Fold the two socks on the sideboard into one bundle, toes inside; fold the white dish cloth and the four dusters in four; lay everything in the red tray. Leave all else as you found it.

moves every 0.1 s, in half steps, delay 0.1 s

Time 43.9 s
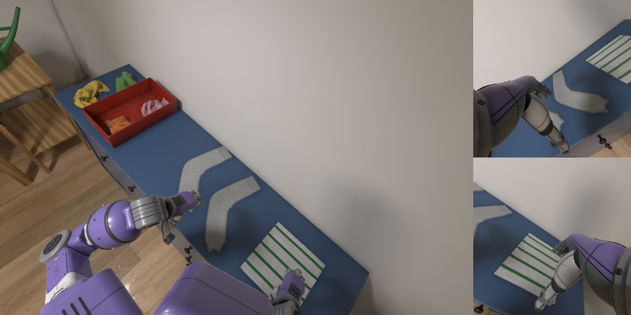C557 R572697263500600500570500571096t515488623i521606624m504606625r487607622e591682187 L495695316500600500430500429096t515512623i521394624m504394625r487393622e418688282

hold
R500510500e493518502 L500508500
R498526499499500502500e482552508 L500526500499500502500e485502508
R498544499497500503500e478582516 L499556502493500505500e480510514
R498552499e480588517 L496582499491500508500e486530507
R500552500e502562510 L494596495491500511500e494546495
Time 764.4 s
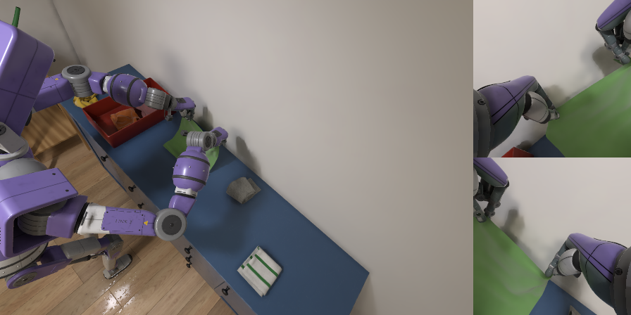C557 R518707401512598515559481578000t506550623i519537620m506547563r490543556e484684303 L486707434516598512422520441000t518459625i517449626m506455563r490457556e385668429

R482456481496498502500 L482458484497500503500
R482456481497500503500 L480456483497500503500
R482458481497500503500e506476490 L480458480498500506500
R483460480496500502500 L480460480
R479464479496500502500 L479464479497500503500
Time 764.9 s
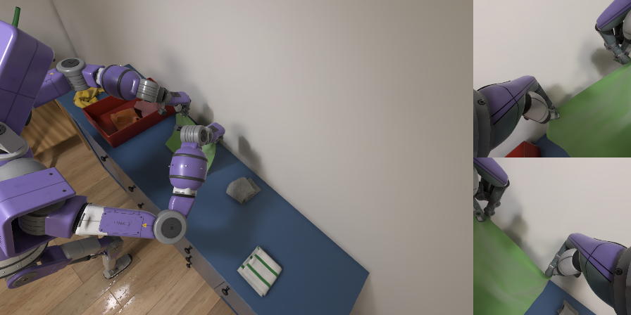C557 R513696396510599513559484579000t506550623i519537620m506547563r490543556e485678300 L480696429513599510422516440000t518459625i517449626m506455563r490457556e383662431

R477468478497500503500 L477470480497500503500
R478468476496500505500 L476468479497500503500
R478466476 L477468478499500504500
R477466478496498502500 L479468479498500506500
R480468477496498502500 L479468479e496474502
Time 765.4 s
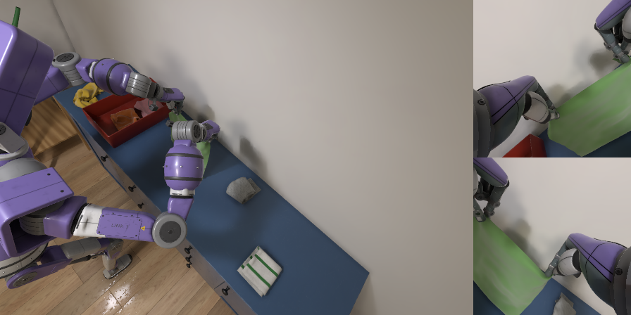C557 R507687390508599510560487579000t506550623i519537620m506547563r490543556e486674297 L474687423510599508421513440000t518459625i517449626m506455563r490457556e381658432

R479468479497500503500 L479468479497500503500
R477466478497500503500 L476468479497500503500
R478468476495500503500 L476470479496500505500
R478476476495500503500 L477476478
R478484476496500505500 L479482479498500506500
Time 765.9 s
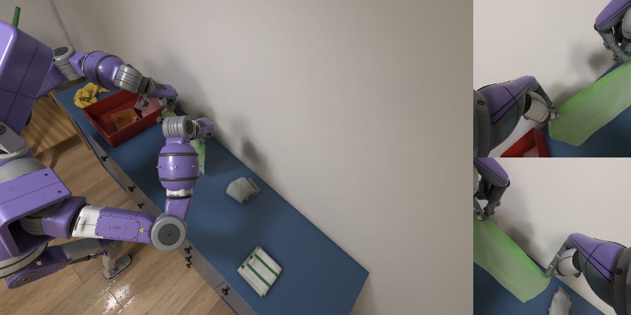C557 R501678383506600506560491580000t506550623i519537620m506547563r490543556e487670295 L467678416508600505421509440000t518459625i517449626m506455563r490457556e379651433

R477488478496500505500 L479490479498500506500
R479488479496500502500 L479490479496500505500
R477488478496498502500 L477488478
R478488476496498505500 L477488478497500503500
R478488476496500505500 L477488478498500506500
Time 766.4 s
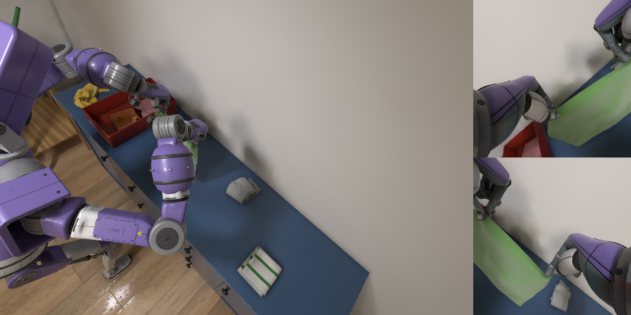C557 R495675377504600504560495580000t506550623i519537620m506547563r490543556e487668293 L462675410504600503421505440000t518459625i517449626m506455563r490457556e379650433

R479488479495500503500 L479488479498500506500e498486499
R479488479495500503500 L479490479496500505500e498486499
R478490476e499484489 L477492480e497490497
R483494480497500503500 L482496481497500503500
R486500485496500505500 L486498485497500503500
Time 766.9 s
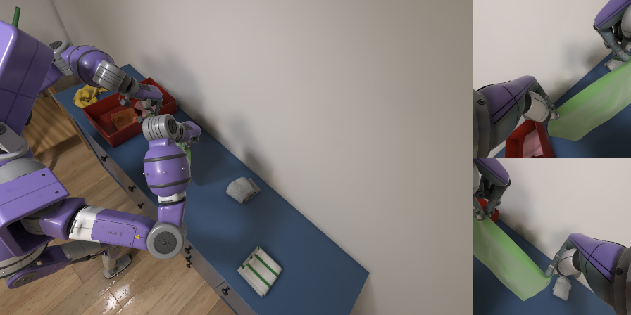C557 R489672371501600500560499580000t506550623i519537620m506547563r490543556e487666290 L456673404501600500420501439000t518459625i517449626m506455563r490457556e378647433

R489502488 L488504490498500506500
R489502488496498502500 L489504491
R489504488496498502500 L489502488497500503500
R489504488496500502500 L488504490497500503500
R489502488497500503500 L488504490497500503500
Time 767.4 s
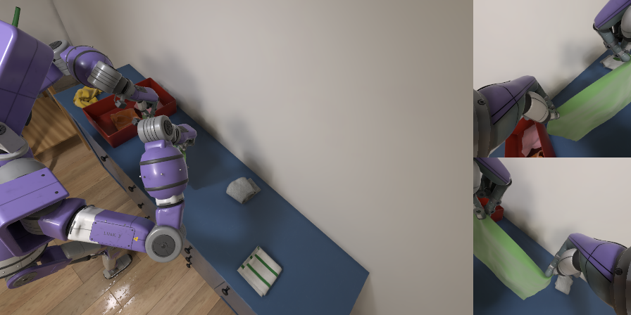C557 R486673368499600497560503580000t506550623i519537620m506547563r490543556e486665288 L453673401498600498421497439000t518458625i517449626m506455563r490457556e378647433

R489502488497500503500 L489504491497500503500
R494502492 L492502493
hold
L500500500
hold
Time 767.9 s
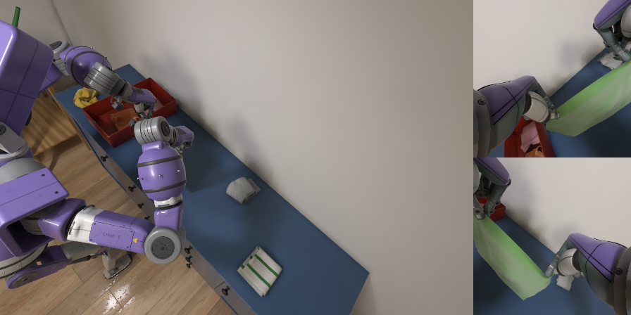C557 R484674366498600496560505580000t506550623i519537620m506547563r490543556e486665287 L451673399497600497421495439000t518458625i517449626m506455563r490457556e378647433

hold
hold
hold
hold
hold
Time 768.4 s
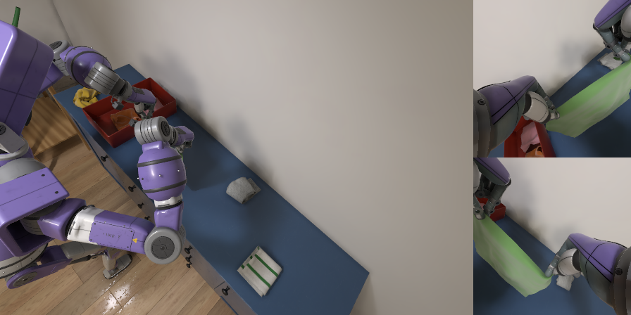C557 R484673366498600496560505580000t506550623i519537620m506547563r490543556e486665287 L451673399496600497421495439000t518458625i517449626m506455563r490457556e378647433

hold
hold
hold
hold
hold
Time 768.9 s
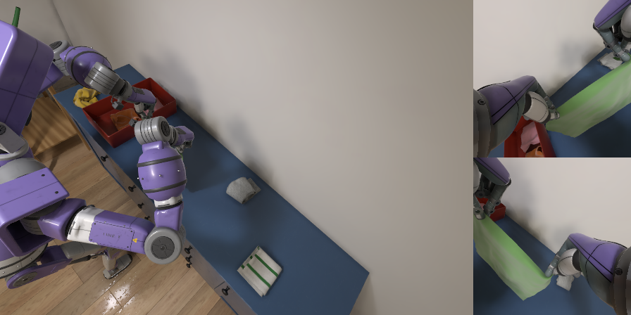C557 R484673366498600496560505580000t506550623i519537620m506547563r490543556e486665287 L451673399496600497421495439000t518458625i517449626m506455563r490457556e378647433

hold
hold
hold
hold
hold
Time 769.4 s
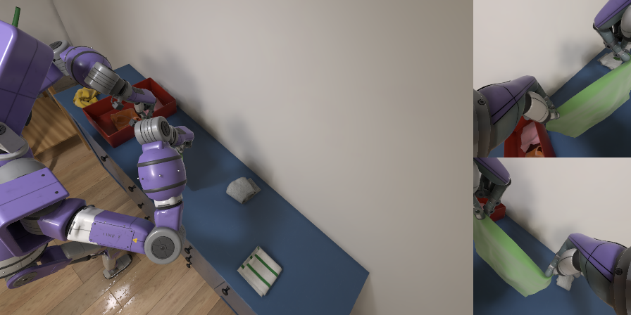C557 R484673366498600496560505580000t506550623i519537620m506547563r490543556e486665287 L451673399496600497421495439000t518458625i517449626m506455563r490457556e378647433

hold
hold
hold
hold
hold
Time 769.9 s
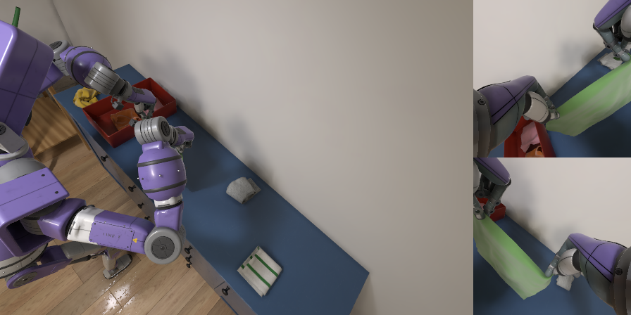C557 R484673366498600496560505580000t506550623i519537620m506547563r490543556e486665287 L451673399496600497421495439000t518458625i517449626m506455563r490457556e378647433

hold
hold
hold
hold
R511500509 L511502512501500498500
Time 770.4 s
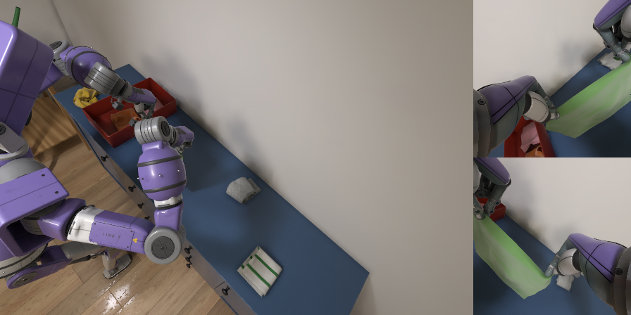C557 R484673366498600496560505580000t506550623i519537620m506547563r490543556e486665287 L451673399496600497421495439000t518458625i517449626m506455563r490457556e378647433

R521502521503498497500 L521502521503500497500
R527502526 L526502528503500497500
R527502526504500498500 L526502528503500497500
R527500526505500497500 L526502528504500495500
R526502525 L527502526504500495500
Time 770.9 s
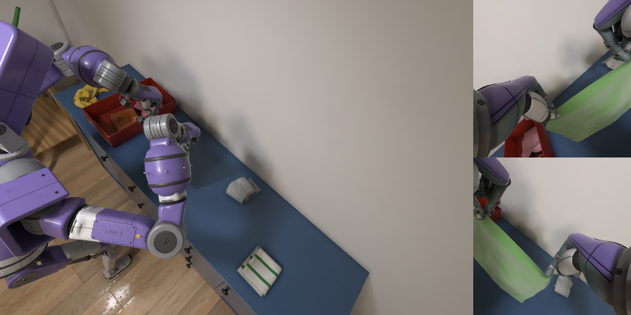C557 R489674372499600498560502580000t506550623i519537620m506547563r490543556e487665290 L456674405499600499421498439000t518458625i517449626m506455563r490457556e379648433

R526502525504500495500 L526502528503500497500
R527502526505500497500 L526502528503500497500e500500500
R527502526505500497500 L526502528504500495500e500500500
R526502525 L526502528504500495500e500502500
R523504522504498495500 L522504524504500495500e500502500
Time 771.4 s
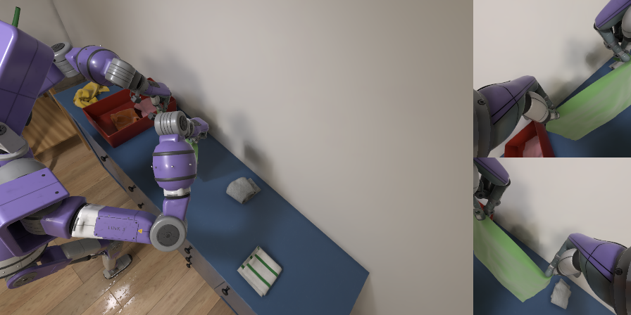C557 R497674379502600502560497580000t506550623i519537620m506547563r490543556e487667295 L463674412502600502420503439000t518459625i517449626m506455563r490457556e380648432

R523506520504498495500 L519508521504500495500
R520508517505500497500 L520510520504500495500
R520508517 L520510520504500495500
R518508519503500497500 L518508519
R518508519504500495500 L519508521503500497500
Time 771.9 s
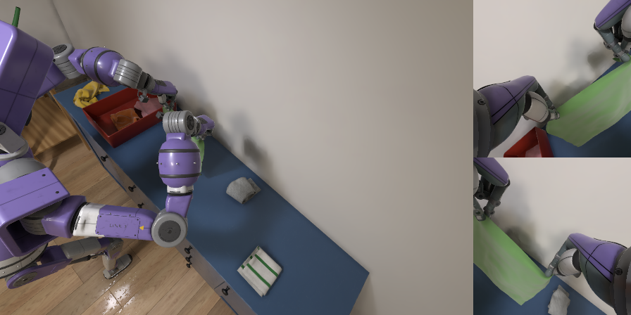C557 R502676384504600505560493580000t506550623i519537620m506547563r490543556e487668297 L469676417506600505421507440000t518459625i517449626m506455563r490457556e380649432

R520508517504500495500 L519508521502500494500
R518508516505498497500 L517510517502500494500
R511512509 L509512511503500497500
R502514501 L502516504
R498516499 L497518500
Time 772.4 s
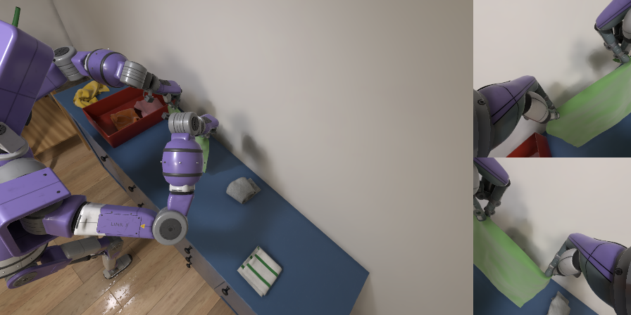C557 R506678388507599508559489580000t506550623i519537620m506547563r490543556e487670299 L472678421509599506421511440000t518459625i517449626m506455563r490457556e381651432

R498516496 L496516499
R498518496 L497516497
R500516497 L498516499
R500516497 L497518500
R497516497 L496518499
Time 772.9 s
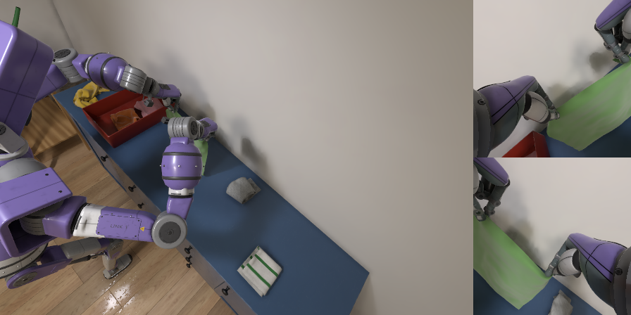C557 R505682387507599509559489580000t506550623i519537620m506547563r490543556e487672297 L472682420509599506421511440000t518459625i517449626m506455563r490457556e380654432

R494520492 L494520495
R491522489499500502500 L491522492
R489522488 L488522490
R488522487 L488522490499500502500e493504505
R488522487497500500500e498498477 L488524490
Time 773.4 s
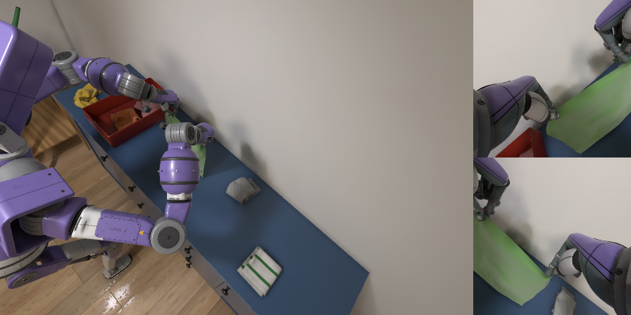C557 R503687385506599508559490580000t506550623i519537620m506547563r490543556e486674294 L469687418509599506421511440000t518459625i517449626m506455563r490457556e379657433

R491520486e497500482 L488522490
R489520488e496502480 L486522488499500502500
R488522487 L487522491
R488520487499500502500 L488522490
R488520487 L488522490500500503500
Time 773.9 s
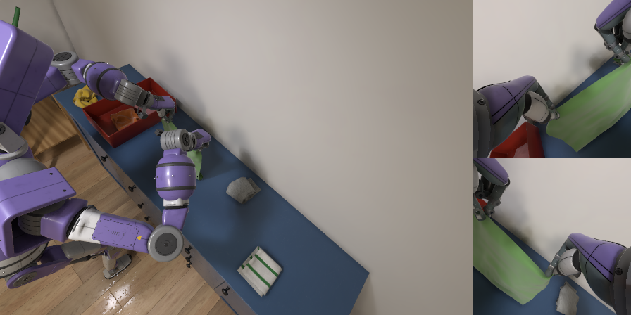C557 R499693381506600507560491580000t506550623i519537620m506547563r490543556e485674288 L466693414508600505421509440000t518459625i517449626m506455563r490457556e377659434

R491520486499500502500 L486520488
R489520485 L486520488499498502500
R488520487499500502500 L486520488499500502500
R488518487497500503500 L488520490499500502500
R488520487 L486520488497500503500
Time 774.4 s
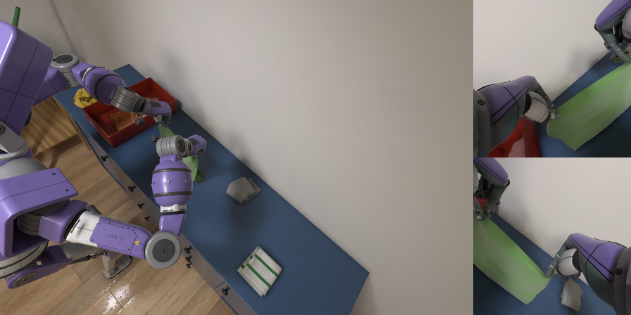C557 R495698378505600506560493580000t506550623i519537620m506547563r490543556e484675283 L462698411506600504421508440000t518459625i517449626m506455563r490457556e376662435

R488520487 L486520488
R488520487497498500500 L486520488
R489520485 L486522488500500503500
R488520487497500503500 L486522488
R486522485497500503500 L486522488497500503500
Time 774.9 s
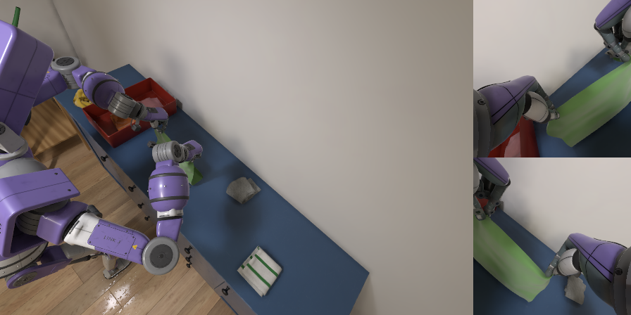C557 R492703374504600504560494580000t506550623i519537620m506547563r490543556e483676280 L459703407504600504420506440000t518459625i517449626m506455563r490457556e376665435

R488522484496500502500 L486522488
R488524484496500502500 L485524487497500503500
R486522485497500503500 L485524487499500504500
R486522485497498503500 L485524487499500504500
R488522484 L486524485497500503500
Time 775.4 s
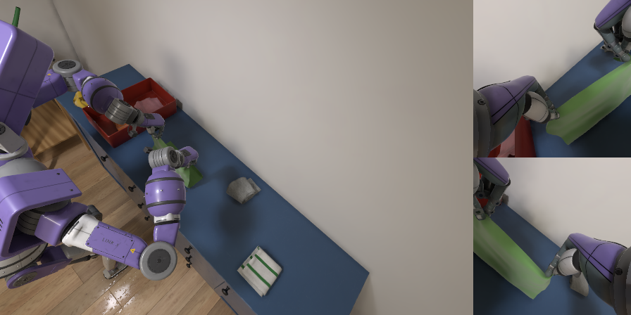C557 R488709371502600502560498580000t506550623i519537620m506547563r490543556e482676277 L455709404502600502420503440000t518459625i517449626m506455563r490457556e375668435

R486522485497500503500 L486522488497500503500
R491514489 L491514492
hold
hold
hold
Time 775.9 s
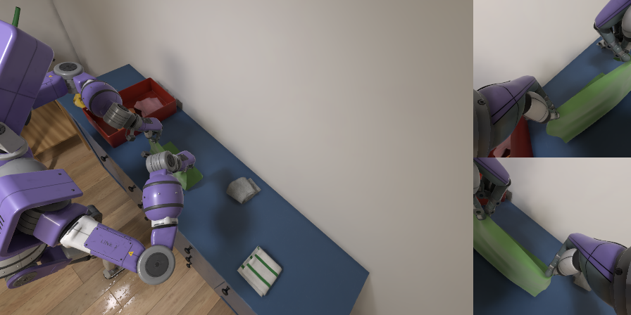C557 R486712368500600500560500580000t506550623i519537620m506547563r490543556e481676274 L453712401501600500420501440000t518459625i517449626m506455563r490457556e375670435

hold
hold
hold
hold
hold
hold
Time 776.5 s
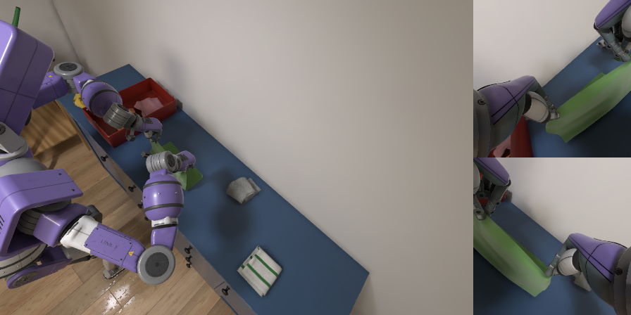C557 R486712368500600500560500580000t506550623i519537620m506547563r490543556e481676274 L453712401501600500420501440000t518459625i517449626m506455563r490457556e375670435

hold
R495508496497500500500 L494508498499500502500e499498502
R491516489496500502500 L489516491497500503500e499502502
R488520487 L486520488499500504500
R488518487497500503500 L486518488498500506500
R488518487495498503500 L488518490496500505500
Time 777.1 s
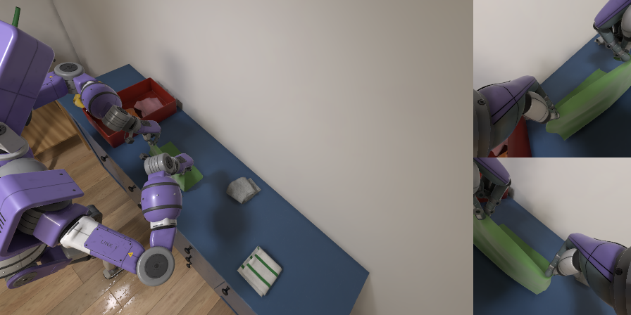C557 R484715366499600498560502580000t506550623i519537620m506547563r490543556e480676273 L451715399498600499420498440000t518459625i517449626m506455563r490457556e375671435

R491518489495498503500 L489520491496500505500
R500518497493500505500 L498518499495500506500
R510516506492500506500 L508514507493500508500
R514514512492500506500 L512514513495500509500
R515512513491500508500 L514514515495500509500
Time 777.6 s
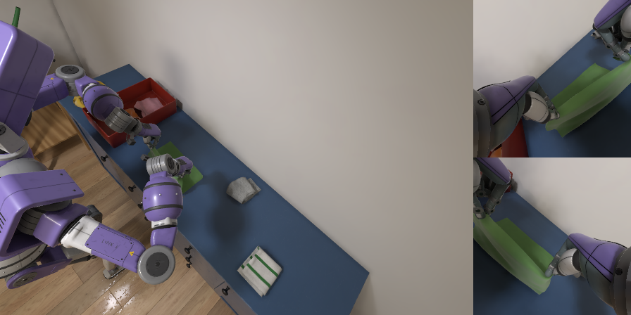C557 R483719365495600492560509580000t506550623i519537620m506547563r490543556e480678274 L450719398493600494421491440000t518458625i517449626m506455563r490457556e375673434

R515512513491500508500 L514514515492500509500
R512512513492500506500 L514514515493500508500
R514514515490498505500 L515514516495500509500
R517514514490498505500 L515514516495500509500
R517514514493500505500 L515516516493500508500
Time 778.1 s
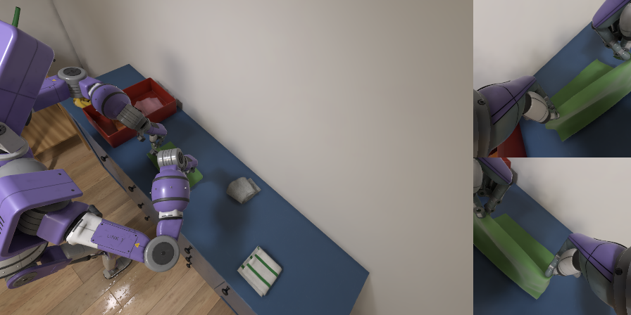C557 R487723369489598484559519579000t506550623i519537620m506547563r490543556e482681281 L454722402485598489422481441000t518458625i517449626m506455563r490457556e377674433

R517514514493500505500 L514516517495500506500
R515514516493500505500 L514516517495500506500
R515514516493500505500e505502528 L515516516493500508500e511498494
R517516514492500506500 L515514516493500508500
R517514514492500506500 L515514516496500507500
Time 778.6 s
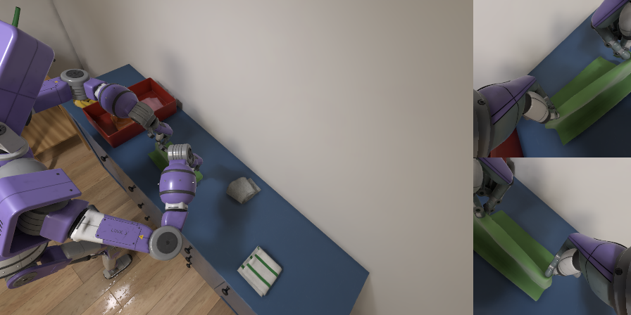C557 R491727373483596477558528577000t506550623i519537620m506547563r490543556e483683291 L458726406478596482424471442000t518458625i517449626m506455563r490457556e380674431

R515516513493500505500 L514518515496500507500
R514516512495498503500 L512518513496500505500
R512516510495498503500 L512518513496500505500
R511518512495500503500 L512518513496500505500
R512518510495500503500 L512518513496500505500
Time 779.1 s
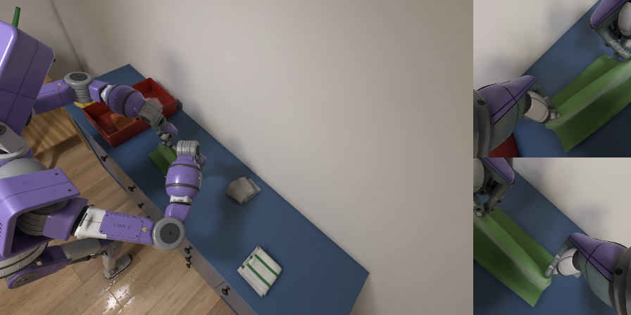C557 R494730376480594472556535575000t506550623i519537620m506547563r490543556e483685296 L461730409473594479425465443000t518458625i517449626m506455563r490457556e383676429

R514518512495500503500 L511518515498500506500
R514518512493500505500 L512518513498500506500
R512518510 L511518512496500505500
R511516509497500503500 L509518511496500505500
R508516507497500503500 L506518508
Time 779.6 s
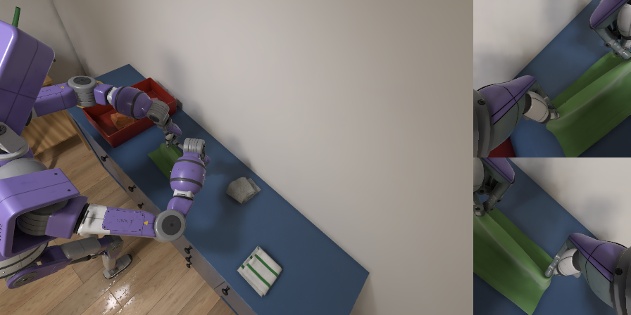C557 R497735379476591467555541573000t506550623i519537620m506547563r490543556e483687303 L464735412468591475427459445000t518458625i517449626m506455563r490457556e387677425

R506514505 L506516508
R506514505499498502500 L505516507499500502500
R506516505 L505516507
R508516507497500500500 L506516508500500503500
R506516505497500500500 L506518508500500503500
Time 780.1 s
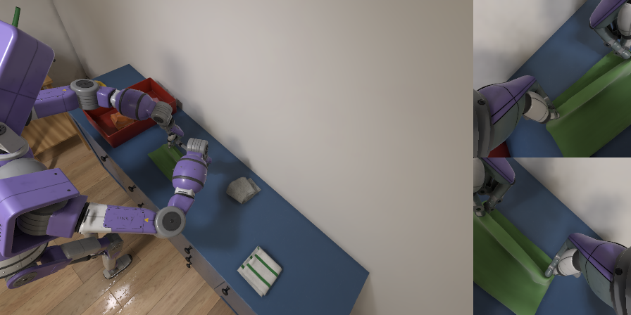C557 R498739381475590466554543572000t506550623i519537620m506547563r490543556e482688306 L465739413466591474428457445000t518458625i517449626m506455563r490457556e389679423

R507514504 L505516507499500502500
R504510501 L502510504
hold
hold
hold
R503502500
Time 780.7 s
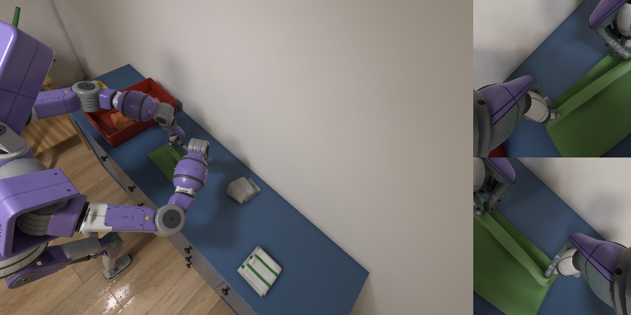C557 R499741381475590465554543572000t506550623i519537620m506547563r490543556e482689307 L466741414466590474428457446000t518458625i517449626m506455563r490457556e390680422

R506502502 L500502503
R507500504 L502502504
R509500505 L502504504
R508500507 L502504504
R509502505 L500502506
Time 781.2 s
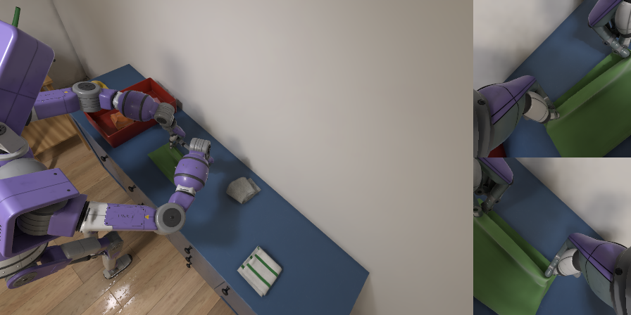C557 R500741382475590465554543572000t506550623i519537620m506547563r490543556e482689308 L467741414466590474428457446000t518458625i517449626m506455563r490457556e390680421

R507502504 L500502506
R506500502
hold
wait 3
Rt510516494i501494497m500498500 Lt499481492i504520491m500500501
Rt509500500i499509503m500498503r500499504 L500500503501500498500t498495497i501505497m500501505r500501504
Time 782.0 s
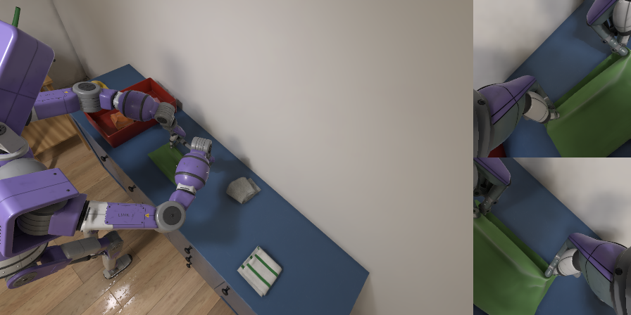C557 R501741383475590465554543572000t506550623i519537620m506547563r490543556e481688310 L467741415466590473428457446000t518458625i517449626m506455563r490457556e391680421

R503500500501500498500t508486501i497524505m500497508r500500507 Lt497512500i499488500m500502508r500501505
Rt505474502i496527505m500498507r500500507 L500500503501500498500t497518500i499485500m500500506r500503507
R501500498503500500500t506471502i496529505r500499506 L499500502501500498500t496519500i498482499m500499504r500502507
R500498500503500500500t510467503i494540507m500499505 L500500500501500498500t498510500i499489500m500500502r500501505
Rt514472502i495539504m500500502r500498502 L500500500501500498500t499503500i499496500m500500502
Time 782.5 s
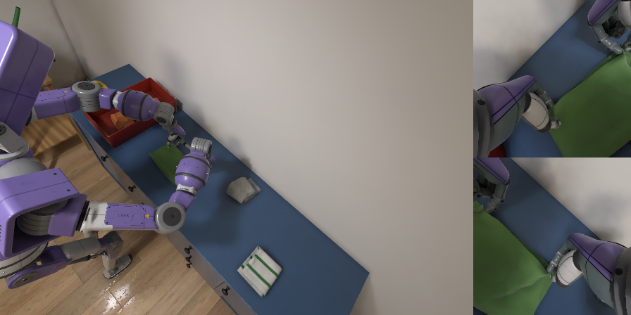C557 R502741383475591467555542573005t510531623i516558623m506545571r490541564e482689309 L467741415467591474428458445017t515476624i515432625m506456571r490460565e390680422

R502498501501500498500t504495501i499508501m500500502r500499501 L500498500503500497500t500499500m500500502
R502498501503500497500t499505501i501494501m500500501 Li500501500m500500502
Rt496508501i501489501 L502500501501500498500
R500500500503500500500m500499501 L503498500501500498500
Rt499502500i500497500 L500498500501500498500
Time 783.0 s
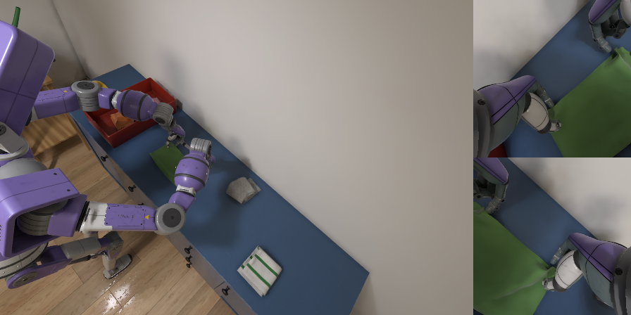C557 R502740383477592468555540573020t516523624i515571626m506544574r490540566e482688308 L467741416469592476427461444018t515476624i515430625m507456574r490460566e389680423

R500498500501500498500 L500498500501500498500
Rt500501500 L500500500501500498500
R500498500501500498500 L500498500501500498500
L500498500501500498500
R500498500503500500500
